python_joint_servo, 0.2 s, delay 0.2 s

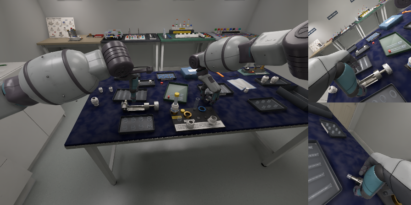R joints 138 25 -136 59 116 -100 169, 836 -352 26, 0 0 -100, -83 -55 0, 26, tips 22 26 153, 22 91 155, 9 54 93. L joints 112 42 -73 116 48 -90 71, 752 87 143, 1 0 -100, -100 -5 -1, 60, tips 21 -18 154, 30 -98 154, 5 -98 155. Torso joints 305. Base. Head -1 40. Camera 256 -2 504, 76 -2 -65, -2 -100 0
right.servo_j([2.407, 0.434, -2.373, 1.034, 2.033, -1.749, 2.947])
right.gripper.move(0.026)
right.move_thumb(0.022, 0.026, 0.153)
right.move_index(0.022, 0.091, 0.155)
right.move_middle(0.009, 0.054, 0.093)
left.servo_j([1.952, 0.728, -1.266, 2.024, 0.846, -1.579, 1.235])
left.gripper.move(0.060)
left.move_thumb(0.021, -0.018, 0.154)
left.move_index(0.030, -0.098, 0.154)
left.move_middle(0.005, -0.098, 0.155)
torso.move(0.305)
base.move(0.000, 0.000, 0.000)
head.move(-0.023, 0.703)

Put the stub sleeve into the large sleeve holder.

right.servo_j([2.408, 0.435, -2.372, 1.035, 2.033, -1.749, 2.947])
right.gripper.move(0.021)
right.move_thumb(0.022, 0.030, 0.154)
right.move_index(0.023, 0.085, 0.155)
right.move_middle(0.008, 0.054, 0.093)
left.move_thumb(0.022, -0.017, 0.153)
left.move_middle(0.006, -0.099, 0.154)
head.move(-0.026, 0.704)
